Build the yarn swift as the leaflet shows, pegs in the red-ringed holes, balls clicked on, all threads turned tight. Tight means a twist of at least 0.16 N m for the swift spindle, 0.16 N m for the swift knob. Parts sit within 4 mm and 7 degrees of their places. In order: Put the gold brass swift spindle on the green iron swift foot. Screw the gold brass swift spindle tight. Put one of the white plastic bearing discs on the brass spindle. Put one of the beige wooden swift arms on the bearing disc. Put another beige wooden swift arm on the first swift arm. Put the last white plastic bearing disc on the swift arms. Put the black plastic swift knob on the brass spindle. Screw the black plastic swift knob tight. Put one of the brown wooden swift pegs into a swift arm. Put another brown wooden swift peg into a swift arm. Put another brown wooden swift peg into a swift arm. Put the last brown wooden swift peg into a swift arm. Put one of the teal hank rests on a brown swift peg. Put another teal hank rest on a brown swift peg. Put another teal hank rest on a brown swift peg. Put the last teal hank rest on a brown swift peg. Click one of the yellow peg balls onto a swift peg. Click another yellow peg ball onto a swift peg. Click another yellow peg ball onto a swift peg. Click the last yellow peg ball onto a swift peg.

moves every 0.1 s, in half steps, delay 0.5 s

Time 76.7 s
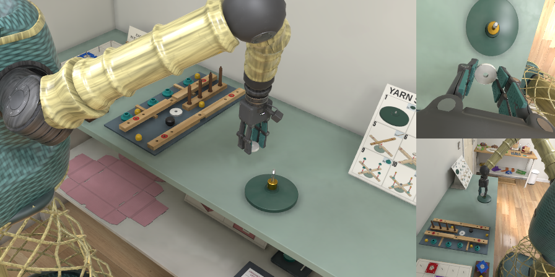C537 R542741568499600501420500440042e522602480

R500500498
hold
R500500502
hold
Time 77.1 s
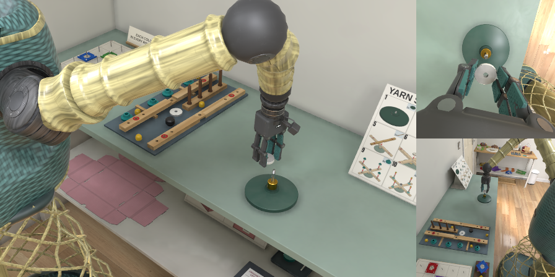C537 R549743558499600500420500440042e522605473

hold
hold
R500500500
R505500497
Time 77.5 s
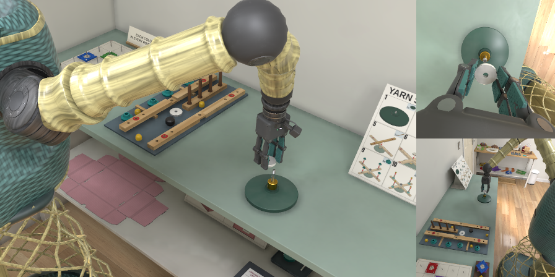C537 R549743557500600500420500440042e522605473

R507500495
R509500495
R509500495
R509500495
R509502495
R509502495
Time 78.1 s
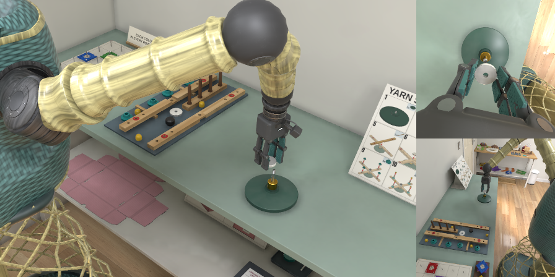C537 R550743557500600500420500440042e522605472

R507504495
R505506497
R504508499
R502508500
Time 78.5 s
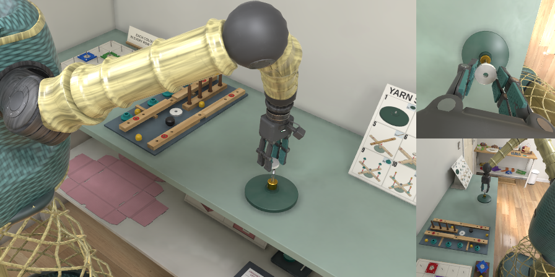C537 R552744556499600500420500440042e522606471

R500510500
R500510500
R500510500
R498510500
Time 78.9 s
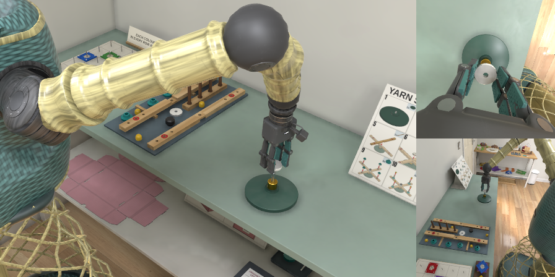C537 R553745555499600500420500440042e523607471

R498510502
R500510502e506508501
R500510502e504508499
R500510500e504506501
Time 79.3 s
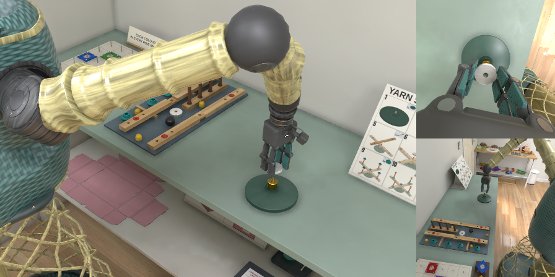C537 R554747554499600500420500440042e523608472

R500500500
hold
hold
hold
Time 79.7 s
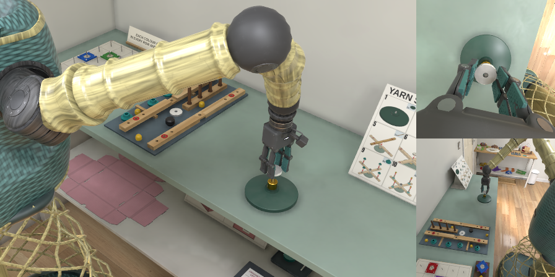C537 R554750555500600500420500440042e525609473

hold
hold
hold
R498498500
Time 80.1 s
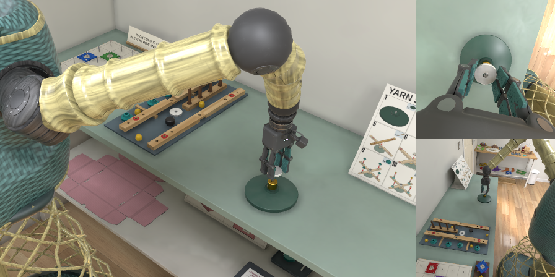C537 R554750554499600500420499440042e525610473

hold
R496498499
R498498500
R498502500
R500508500
R500510502
R500510502
R498510500
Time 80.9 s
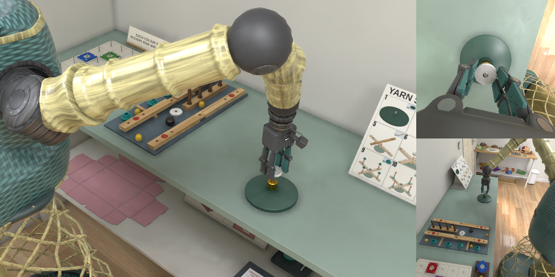C537 R554750554500600500420500440042e524609473

R498510500
R500510500
R500510502
R500510502
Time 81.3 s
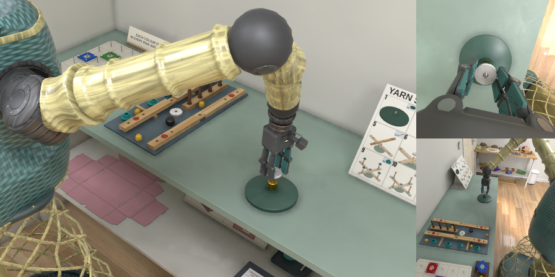C537 R554752554499600500420500440042e525610474

R498510500
R498510500
R498510500
R500510500
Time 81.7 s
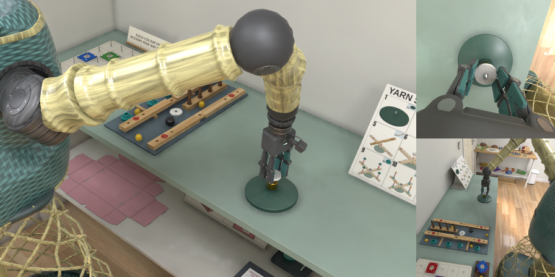C537 R554754554499600500420499440042e526611475

R500510502
R500510502
R498510502
R498498500
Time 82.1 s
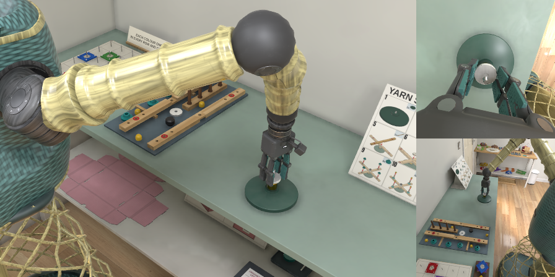C537 R554756554500600500420500440042e527612476

hold
hold
hold
R500500502
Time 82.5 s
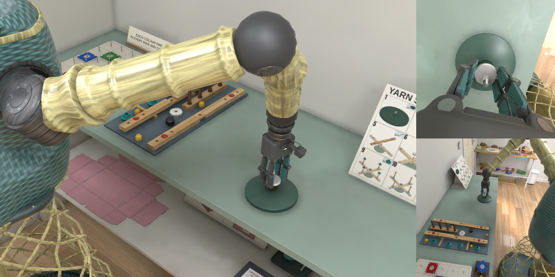C537 R554758554500600500420500440042e527613477

hold
R500498500500500500517
hold
hold
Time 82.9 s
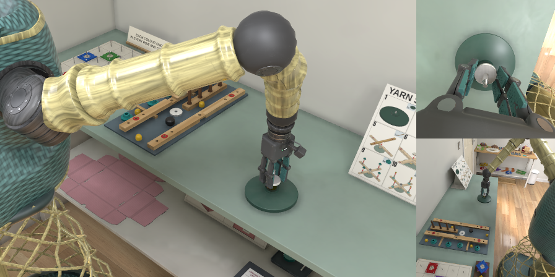C537 R554758554500600500420500440042e527612477

R498500502
hold
hold
R497480504500502498500
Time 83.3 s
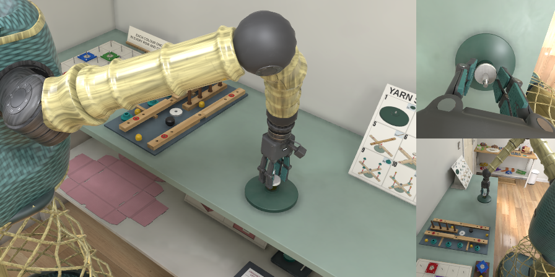C537 R554758554499600500420500440059e527612477

R495460507500506498500
R485440520500512500500e482466495
R475430535500518500500e479460505
R462436553500522500500e479454531
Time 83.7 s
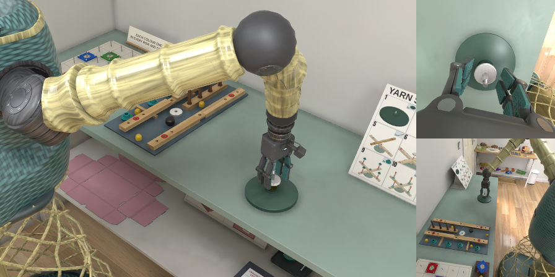C537 R554758554500600500420500440059e527612477

R454448568498526502500e482454554
R446462577498526502500e486460573
R442474583500526500500e486464581
R440482582500526500500e486468587
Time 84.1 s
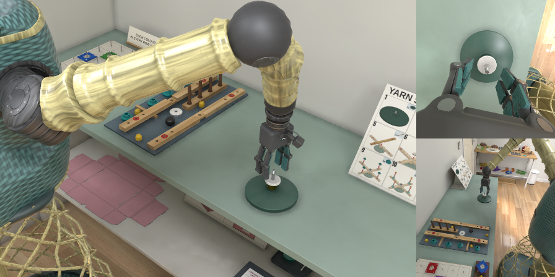C537 R552748557500600500416500445059e524608476

R441486585500526500500e483472590
R441490585500526500500
R441492585502526500500
R439490586502526502500
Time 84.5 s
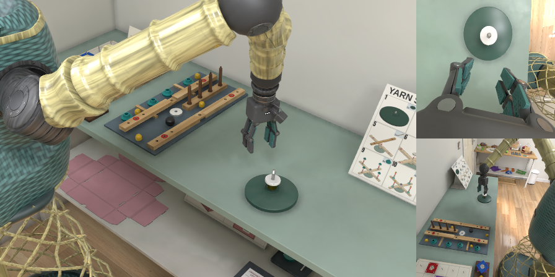C537 R540738575500600500406500465059e520596492

R439490584500526502500e474486585
R441490585500526500500e470488585
R441490585502526500500e466488584
R439490584502526500500e462488581
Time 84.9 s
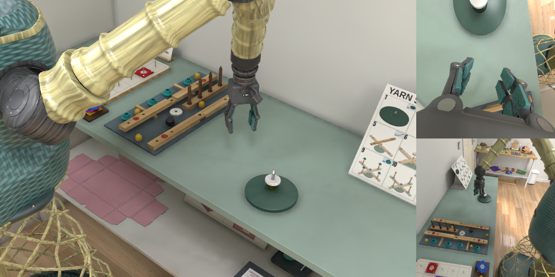C537 R527735594501600500401501484059e515589513

R442490583500526500500e460492581
R441492585500526500500e456494579
R441490585502526500500e455496576
R441490585500526500500e455498574
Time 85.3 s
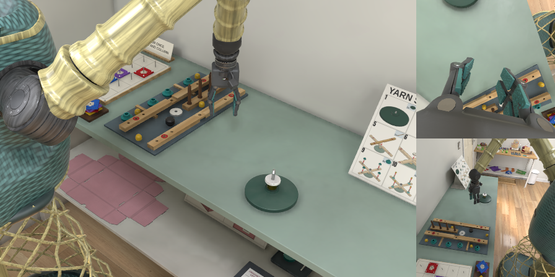C537 R516733610500600500400500502059e510587528

R441490585500526500500
R441494585502526500500
R441494585502526500500
R442498583500526500500e452512568
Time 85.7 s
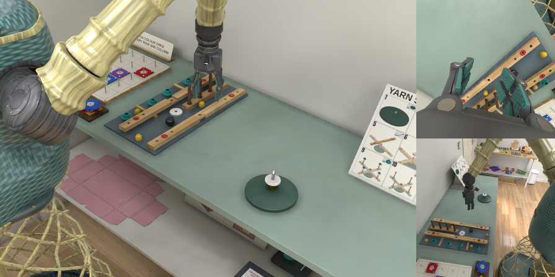C537 R503731629500600500402500522059e501585547

R442508583500526500500
R449530575502524500500
R456548564502524500500
R467566544502524500500
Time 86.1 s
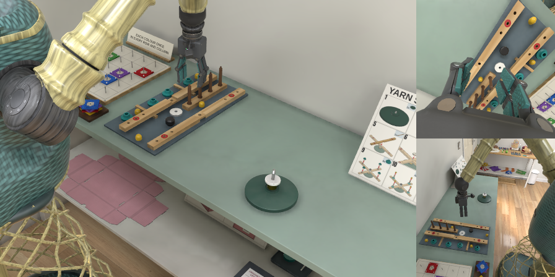C537 R490729648500600500409500541059e490585563

R480576529502520500500e478548557
R490574515500514500500e490548545
R497562504500510498500e495538532
R500544500e499526518
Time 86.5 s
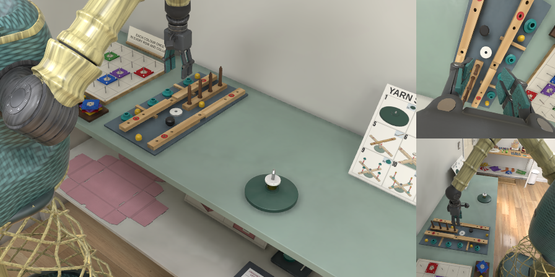C537 R478735667500600499420500560059e477591584

R500526500502500500500e501516510
R500512500e499506504
Re500500502
hold
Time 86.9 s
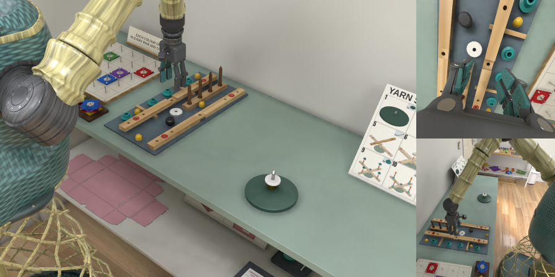C537 R475750671500600499428501569059e474601594

hold
hold
R495518503500496500487
R491536507500490500500
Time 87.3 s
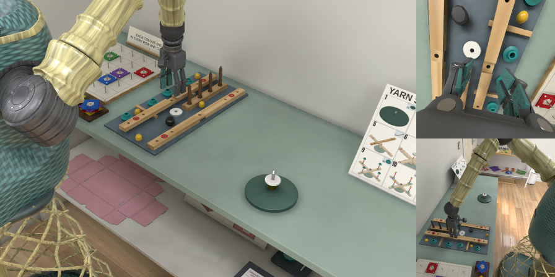C537 R475754671500600500428500569059e474603596

R493546507e514540514
R495544503500496500500e525540508
R498536500e519532507
R500522500e505518507
R500512500e499508504
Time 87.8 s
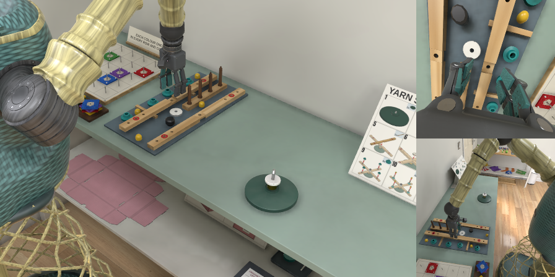C537 R474757672500600500426500567053e474606597

Re500502502
R500500500
hold
R498500500500500500460
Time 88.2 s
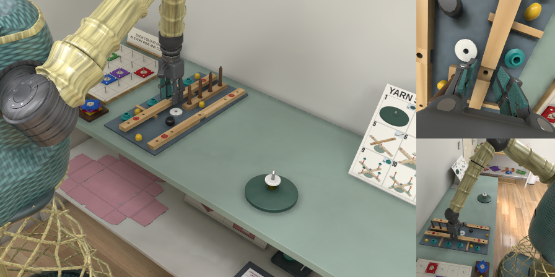C537 R473765672500600500424500565046e478613599

R498498500500500500460
R500498500500500500460
R500500500500500500466
R500500500
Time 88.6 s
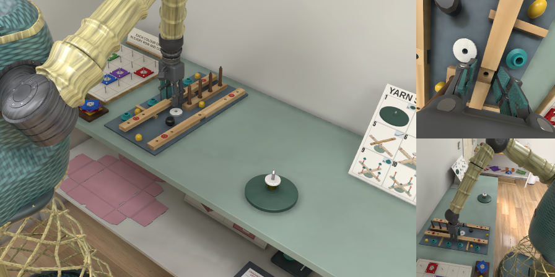C537 R474766672500600500424500565046e478614599

hold
hold
hold
hold
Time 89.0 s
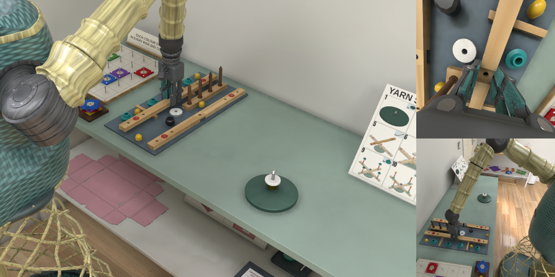C537 R473766672500600500424500565029e478614599

R500482500
R500458500
R502430498
R503410494500496500500e506444458
R508400487500492500500e514438447
R516406476500490500500e518440442
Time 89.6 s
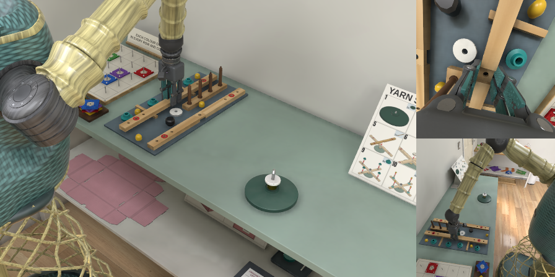C537 R473765672500600500424500565030e477613599

R528416460500488500500
R540432443498486500500
R551452428498484502500
R556472421500484502500e550474422
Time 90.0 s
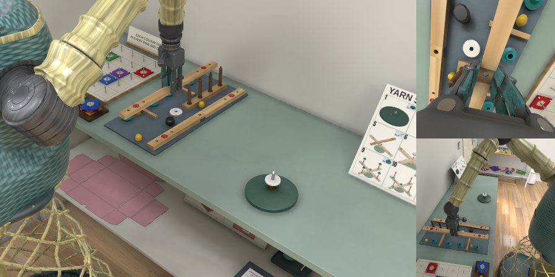C537 R474747671500600500422500563030e478601591

R559488415500484500500e549482424
R559496413498484500500e547486428
R559502413498484500500e544490430
R559504415500484500500e544494430
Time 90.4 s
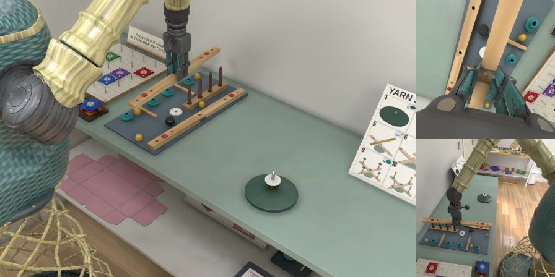C537 R481733662501600500417500555030e482591579

R561506414500484500500e543496427
R559504413498486500500e539498427
R557506413498486500500e539502425
R559506415498484500500e537502423
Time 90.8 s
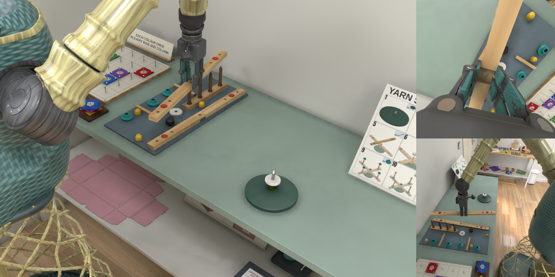C537 R493731643500600500410500544030e492586562

R561506416500484500500e536504418
R559506413500484500500e532506416
R559504413500484498500e528508415
R559504415498484498500e526510415
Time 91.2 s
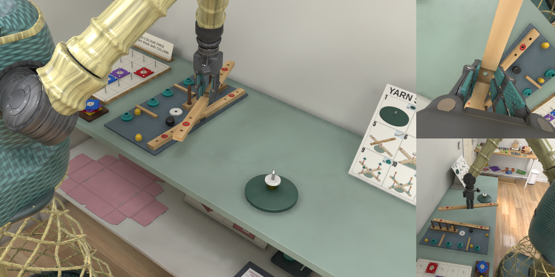C537 R506733624500600500406500533030e502585546

R559504415498486500500
R559504415498486500500
R559506415500484500500e519518410
R559506415500484500500e519522410
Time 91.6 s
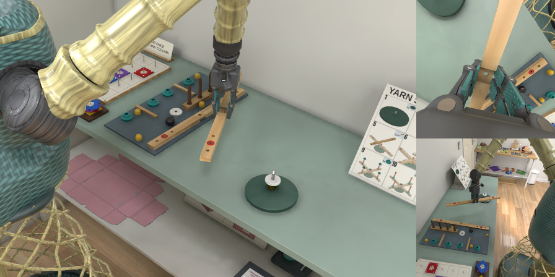C537 R521735602500600501402500519030e511587522

R556510419498486500500e516522417
R551512426498486498500e512524427
R543518440500488498500e508524443
R533520452500492500500e508520461
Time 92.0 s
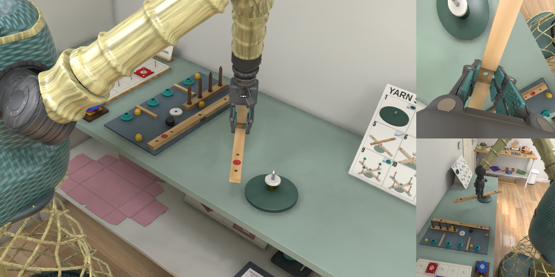C537 R532736585500600500400500509030e515589508

R520518471498496500500e507514481
R510512485
R503506494
hold
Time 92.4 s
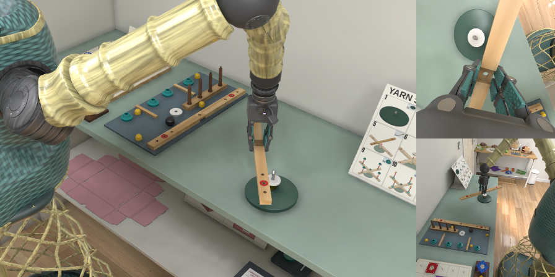C537 R545739566500600501400500496030e519596486

hold
hold
hold
hold
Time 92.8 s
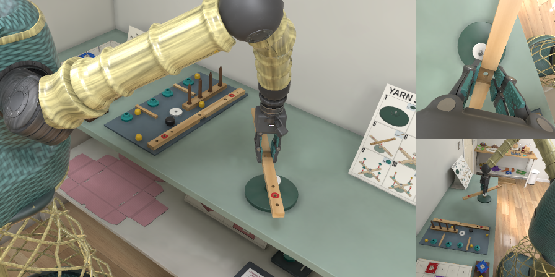C537 R548743562500600500400500494030e520599483

hold
R510500489
R519502479
R522502475
R522504475
R517512482
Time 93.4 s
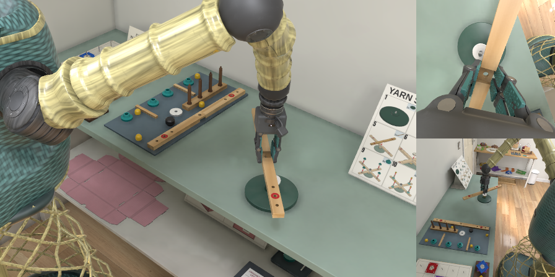C537 R548743562500600500400500494030e520599483

R510516489
R503512494
hold
hold
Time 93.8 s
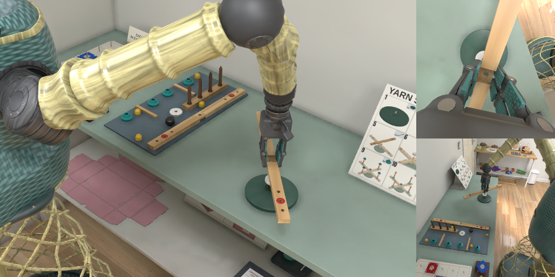C537 R552743557500600500400500494030e521600480

hold
hold
hold
R500502502
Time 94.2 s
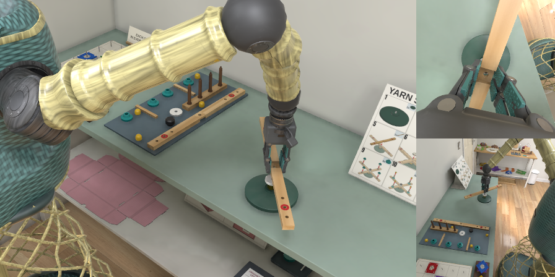C537 R554746555500600500400500494030e522602478

R500506502
R498508500e507510497
R498508500e505510497
R500510500e504506503
R500510500
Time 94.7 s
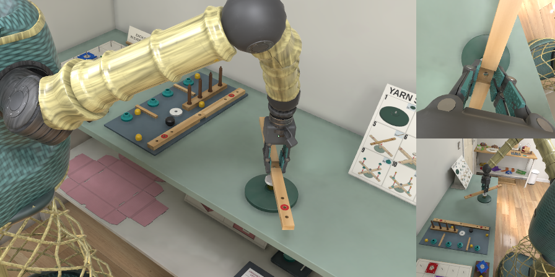C537 R554746555500600500400500494030e522602478

R500508502
R498508502
R498512502
R498516502
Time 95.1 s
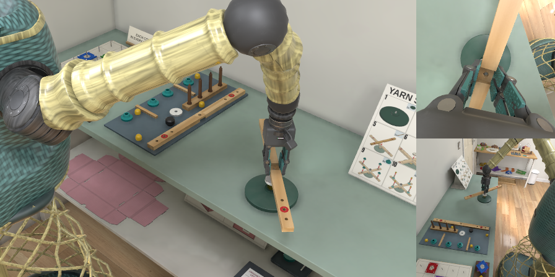C537 R554749555500600500400500494030e523603479

R500498502
hold
R500496502
hold
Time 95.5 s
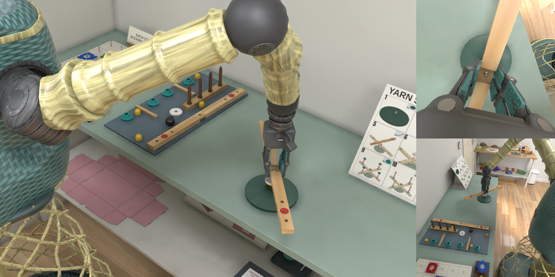C537 R554750555500600499400500494030e523604480

hold
hold
hold
R498496502
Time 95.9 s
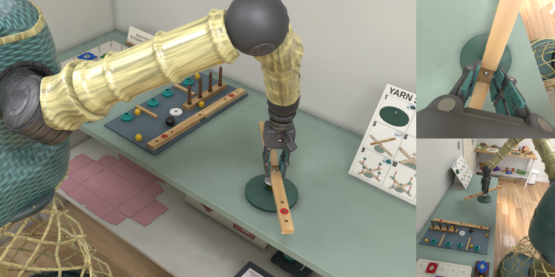C537 R554750555500600500400500494030e523604480

hold
hold
R498500502
R498504502
R498508502
